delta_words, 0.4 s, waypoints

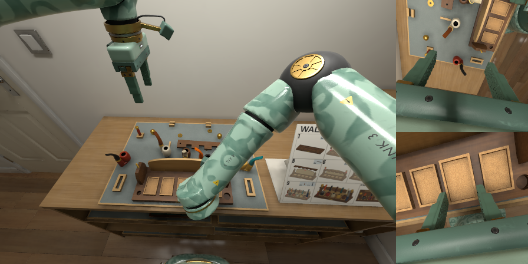R 3 513 191, 1 93 38, 100 0 -4, 46. L -151 213 358, 0 100 0, -3 0 -100, 78. Base. Camera 578, 0 73 68, 100 0 0

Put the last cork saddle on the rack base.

R right 1 down 3 away 1 tipaway 0 close 5 L right 0 B500500500
